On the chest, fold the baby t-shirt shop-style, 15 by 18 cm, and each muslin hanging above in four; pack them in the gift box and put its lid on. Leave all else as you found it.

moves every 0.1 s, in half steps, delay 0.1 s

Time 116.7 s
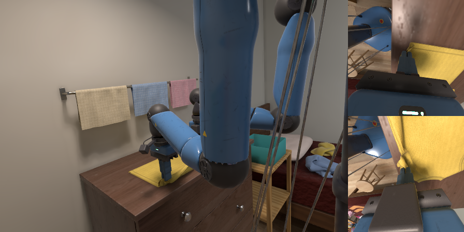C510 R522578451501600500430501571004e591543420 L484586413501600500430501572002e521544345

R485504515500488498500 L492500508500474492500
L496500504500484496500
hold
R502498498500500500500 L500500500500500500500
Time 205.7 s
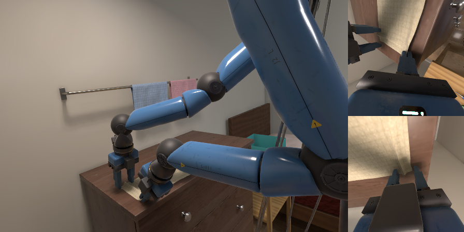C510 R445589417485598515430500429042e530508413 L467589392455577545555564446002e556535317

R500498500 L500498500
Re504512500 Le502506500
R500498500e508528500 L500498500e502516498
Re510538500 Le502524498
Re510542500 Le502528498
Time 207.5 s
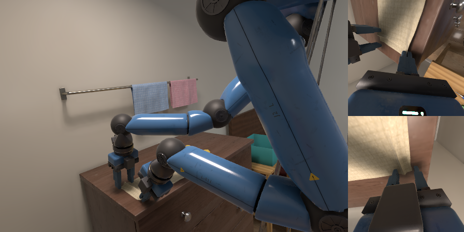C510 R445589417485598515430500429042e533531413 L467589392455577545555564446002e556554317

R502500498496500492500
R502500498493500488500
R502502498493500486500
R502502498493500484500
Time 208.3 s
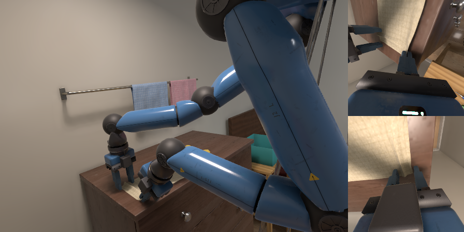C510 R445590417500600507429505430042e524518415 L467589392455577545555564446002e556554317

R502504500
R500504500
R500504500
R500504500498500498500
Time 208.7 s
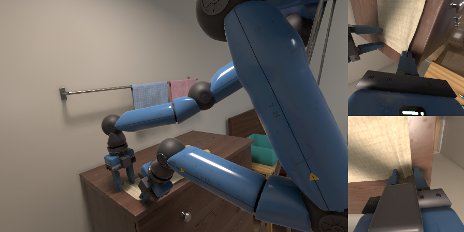C510 R446591416503600505429506429042e522515415 L467589392455577545555564446002e556554317

R500506500
hold
R500504500
hold
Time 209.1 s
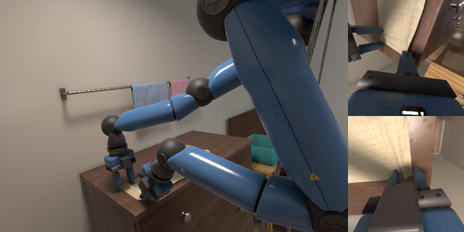C510 R446592416504600504430506429042e520512416 L467589392455577545555564446002e556554317

hold
R502504502500500500496
R504504504500500500491
R504504504
R506504506502500498486
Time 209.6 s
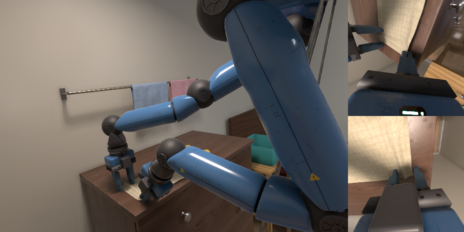C510 R446592416503600504430505429042e522514416 L467589392455577545555564446002e556554317

R508504508
R508504506502500498490
R506504506
R506504506502500498496
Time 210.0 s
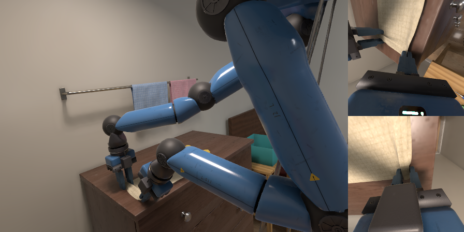C510 R447592417504600504430506429023e522515416 L467589392455577545555564446002e556554317

R508504508
R508504508502500498494
R508504508
R506504506502500498497
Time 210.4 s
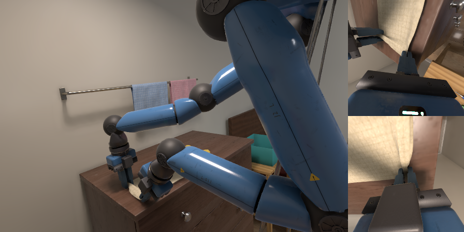C510 R448592418505600505430507429013e523517416 L467589392455577545555564446002e556554317

R506504504
R504504504502500498496
R504504504
R506504504502500498500
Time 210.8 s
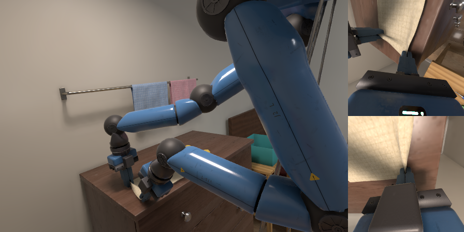C510 R448592419506600506430508429005e523517416 L467589392455577545555564446002e556554317

hold
R504504502502500498500
hold
hold
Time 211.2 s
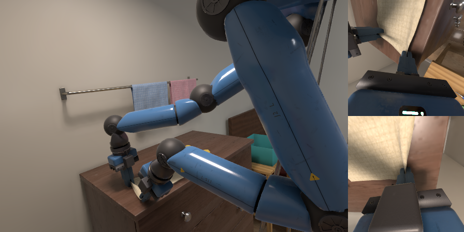C510 R449592420507600508430510429005e523517416 L467589392455577545555564446002e556554317

hold
R502498502 L502496502498504504500
R502494502 L502492502496510508500
R502490504502500502495 L502488502494514510500
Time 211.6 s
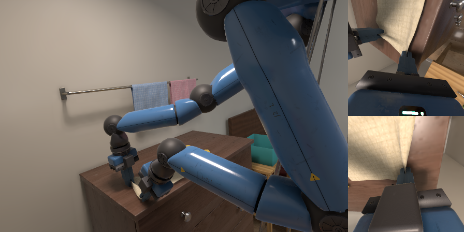C510 R449591420507599508430510430004e523517416 L467589392454576545552565444002e556554317

R504486504 L504486504495516512500
R506486504502500502500 L508484506493518516500
R506486506502500504500 L508484508491520520500
R506484506502500504500 L508484508491522520500
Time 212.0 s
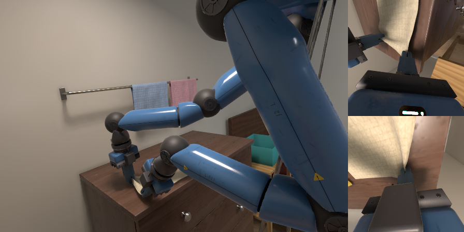C510 R450589421505599509430510430003e526522416 L468586394452574547537566435002e557553315

R506486506502500504500 L508484510491524520500
R506486508 L510482510491522520500
R508486510502498502500 L512482509489522521500
R508486508502498504500 L512486509489522521500
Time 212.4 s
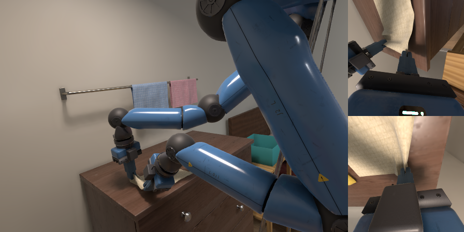C510 R451585422503599510430509430003e530527417 L470582396449569551515565426002e557552311

R508486508502500504500 L513486511489522521500
R510488510502500504500 L513484511489522521500
R511488512 L513486511487520521500
R511488512502500502500 L515488513487520521500
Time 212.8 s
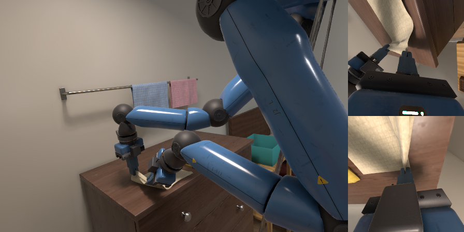C510 R454583424500599512430508429003e533531417 L473579398447566553492559419002e556551307

R511490512502500504500 L517488513487520521500
R511490512502500504500 L517488513487520521500
R511490512 L517490513487520521500
R511490512502500502500 L517490515485520521500
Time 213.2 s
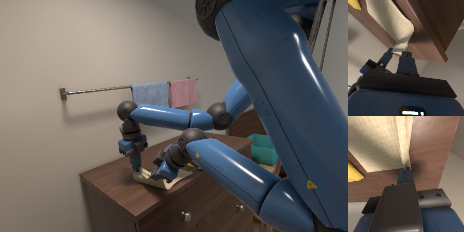C510 R456580427498599513430508429003e536535418 L476576401444562555470547417002e551550302

R513492513 L517490515485520519500
R513494513500500502500 L517492515485518519500
R511494514500500504500 L519494515485518519500
R511494514 L519494515483520519500
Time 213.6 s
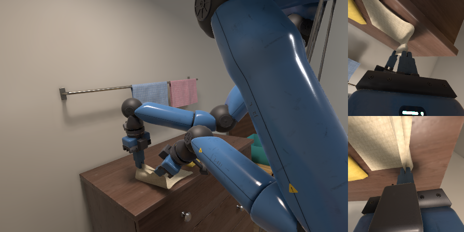C510 R459578429496599513430507429003e539537419 L479574405443560556452531418002e545550299

R513496513 L519494515483520519500
R513496515500500502500 L519496515483518519500
R513496515 L519498517483518519500
R513498515500500502500 L519500517483520517500
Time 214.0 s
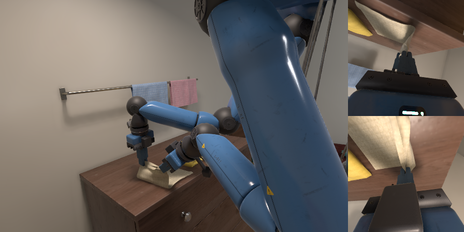C510 R462578432495599513429506429003e542540420 L483573409442559557437513423002e538551299

R513500513 L519500515483520515500
R513500513500500502500 L519500515483518515500
R513500513 L519502517483520517500
R511500514 L519502515483520517500
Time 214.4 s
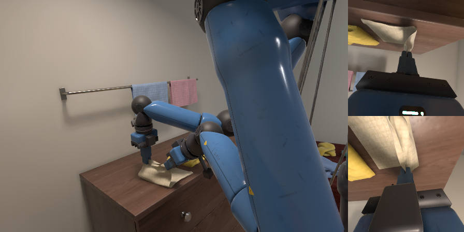C510 R465577435493599513429505429003e545542421 L487573413443559558426495433002e533553301

R513504513498500500500 L519504515483520515500
R513504513 L517506515483520513500
R513504513 L517506517483520513500
R511504514498500502500 L519506515483520515500
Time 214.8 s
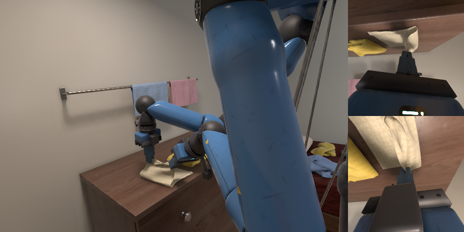C510 R468578438493599512429504429003e547544423 L491575416446560558418478447002e530554303

R511506514 L519506515483520515500
R513508513498500500500 L517508515483520513500
R511508512 L517510513483520513500
R511508512498500498500 L515510513483522513500
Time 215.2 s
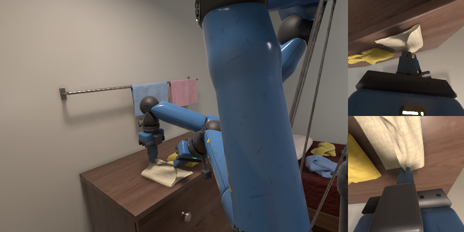C510 R470580441493599511429503429003e550546424 L494576420448562558415462464002e527556307

R511508512 L515510513481522513500
R510510510498500500500 L515512511480520511500
R510510510496500500500 L515512511482522511500
R510510510 L513512511482522511500
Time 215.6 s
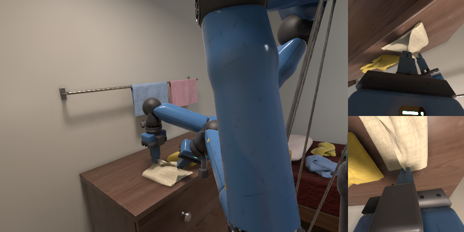C510 R473582443494599509430502429003e552547425 L497579423451566558415450484002e526557311

R508510510498500498500 L513514511482522511500
R508512510498500498500 L513514511483522513500
R508512508496500498500 L510514510483522513500
R508512508 L510516510482524511500
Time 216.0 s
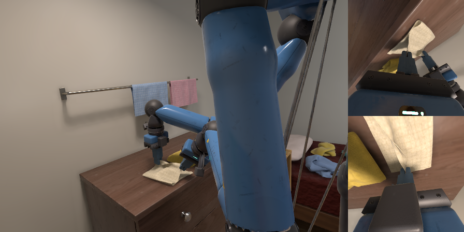C510 R475584445495600507429501429003e553548427 L500582426455569557419442506002e526558314

R506512508498500498500 L510516510482524509500
R506512506498500498500 L508514508484522511500
R506512506496500498500 L508514506484522511500
R504512506 L508514504484522509500
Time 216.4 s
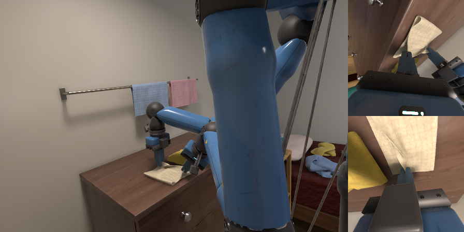C510 R476587447496600505430501429003e554548427 L502586428459573555427438528002e526559317

R502510504498500500500 L506512504486518507500
R502506502498500500500 L504510504490514506500
R502504502 L504508502492510504500
L502504500496506502500
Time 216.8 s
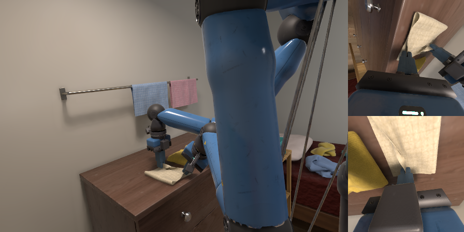C510 R477589447497600503430500429003e555548428 L503588429462575553435437542002e526560319

hold
hold
L504500500
R500502502 L506500500
L506500502
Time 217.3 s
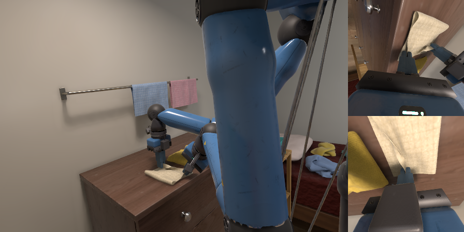C510 R477589447497600503430500429003e555548428 L503589429462575553436437544002e526560319

R500502504 L508500502
R502502504
R502502504500500500510 L504502500
R500500506500500500507
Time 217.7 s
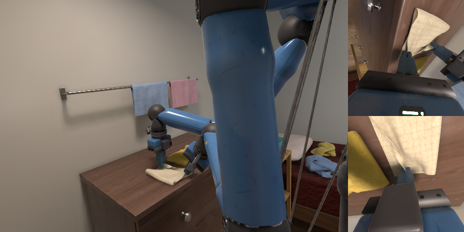C510 R478590448497600503430500429003e555549428 L504589429462575553436437544002e526560319

R500500506500500500513 L504500498
R502498506
R506498504500500500512 L500498500
R506500504
